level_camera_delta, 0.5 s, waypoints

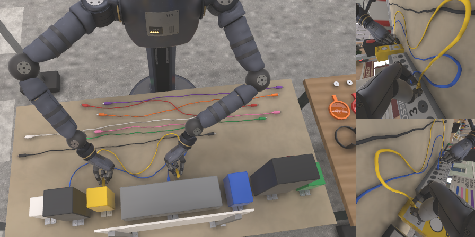R -279 1222 225, -8 65 -76, 97 24 10, 2, tips 14 34 124, 17 58 125, 7 45 63, -10 43 56, -22 41 51. L 25 1223 264, 20 66 -72, 98 -14 14, 3, tips 16 -33 124, 16 -57 126, 6 -45 62, -10 -43 56, -22 -42 50. Base. Camera 1274, 2 92 39, 100 -2 0

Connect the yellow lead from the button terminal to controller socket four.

R502501491505502500498t502510496i501490496m500500501r500500500l500500500 L500499490499508499497t499488496i501510497r500500500l500500500 B500500500
